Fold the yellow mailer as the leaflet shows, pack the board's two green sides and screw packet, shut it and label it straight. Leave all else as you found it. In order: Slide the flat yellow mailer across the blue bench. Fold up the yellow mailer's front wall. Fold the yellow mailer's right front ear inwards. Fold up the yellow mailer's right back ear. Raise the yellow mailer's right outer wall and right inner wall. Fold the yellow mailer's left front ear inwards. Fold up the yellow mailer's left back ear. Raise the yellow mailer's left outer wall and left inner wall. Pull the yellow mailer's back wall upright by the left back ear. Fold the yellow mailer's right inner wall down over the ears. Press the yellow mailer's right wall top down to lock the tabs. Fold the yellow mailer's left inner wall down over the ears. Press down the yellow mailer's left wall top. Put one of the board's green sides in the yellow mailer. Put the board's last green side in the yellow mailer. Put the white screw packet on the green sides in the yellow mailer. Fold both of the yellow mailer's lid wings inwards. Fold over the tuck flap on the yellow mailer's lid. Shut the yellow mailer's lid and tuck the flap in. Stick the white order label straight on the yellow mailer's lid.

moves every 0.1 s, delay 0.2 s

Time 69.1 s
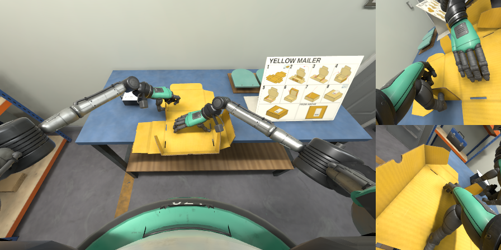C554 R503641341497600501400497499096t515463605i521630607m504629609r488631605l469625584e581579282 L472624367516598508410517459029t516484607i516423607m506456574r490460566l478461560e404565285 E499552

Rm499490505
Rm499491505 L500501501500500500500
L500501502
hold
Rm499492505 L496493499
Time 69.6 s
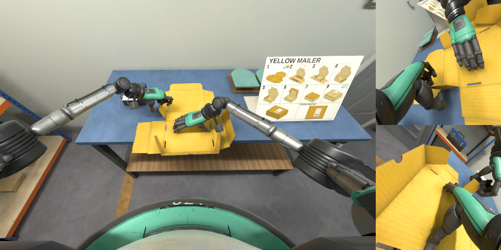C554 R503641341497600501400497499096t515463605i521630607m504629609r488631605l469625584e581579282 L465626367516598508410517459028t516483606i516423607m506456574r490460566l478461560e401565283 E499552

L489479493
Rm499492504 L479474482500502497500
Rm499493504 L471483470501507492500
L466496461502511488500
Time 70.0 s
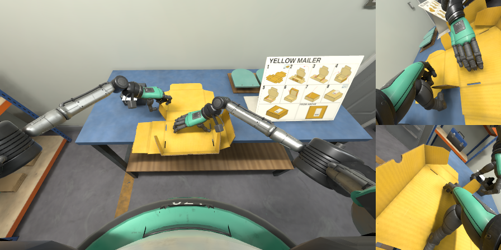C554 R503641341497600501400497499096t515463605i521630607m504629609r488631605l469625584e581579281 L463622365516598508410517459028t516483606i516423607m506456574r490460566l478461560e398563281 E499552

L465505457503513486500
Rm498494504 L465509456503513485500e479501463
Rt499508506 L464510456503514485500
L466510459503513486500
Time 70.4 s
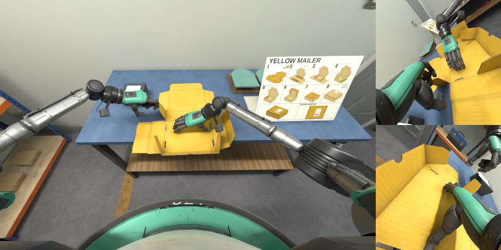C554 R503641341497600501400497499096t515463605i521630607m504629609r488631605l469625584e581579282 L452617350530595509409531472028t516483606i516423607m506456574r490460566l478461560e386563267 E499552

L469510463502512487500
Rm499495504 L478507474502509490500
L489504488
L497503498
